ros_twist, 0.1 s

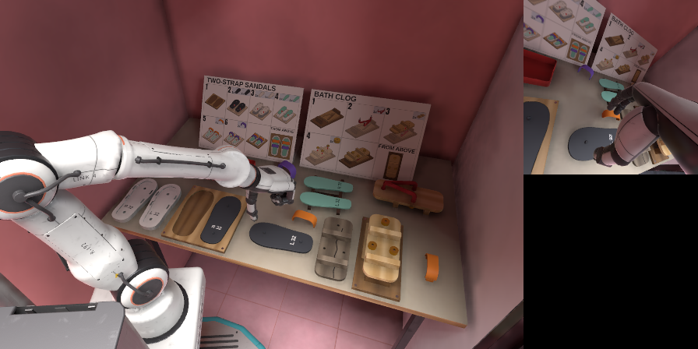R 338 -308 135, 0 0 -100, 63 -78 0, 94, tips 21 9 177, 34 124 178, 9 124 178, -14 58 93, -31 56 85. Base. Camera -343 -293 902, 73 0 -68, -3 -100 -4

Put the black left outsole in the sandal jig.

twist: {linear: {x: -0.018, y: -0.023, z: -0.003}, angular: {x: 0.01, y: 0.00, z: 0.43}}
gripper: {position: 0.094}
thumb: {thumb_x: 0.000, thumb_y: 0.000, thumb_z: 0.000}
index: {index_x: 0.000, index_y: 0.000, index_z: 0.000}
middle: {middle_x: 0.000, middle_y: 0.000, middle_z: 0.000}
ring: {ring_x: 0.000, ring_y: 0.000, ring_z: 0.000}
little: {little_x: 0.000, little_y: 0.000, little_z: 0.000}
cmd_vel: {linear: {x: 0.000, y: 0.000}, angular: {z: 0.00}}
